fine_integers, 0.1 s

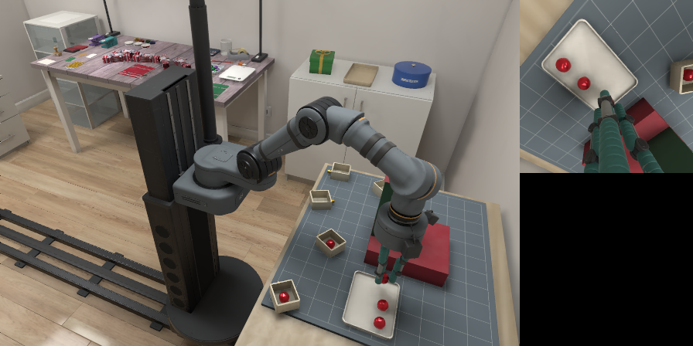R 619 -170 75, 1 0 -100, -100 1 -1, 25. Base. Camera 561 -795 804, -32 73 -61, 92 40 0
61881,-17037,7500,-22017,22255,-62,2486,0,0,0

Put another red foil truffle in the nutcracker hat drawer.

57015,-17645,9000,-21920,22373,-36,2255,-2,0,0
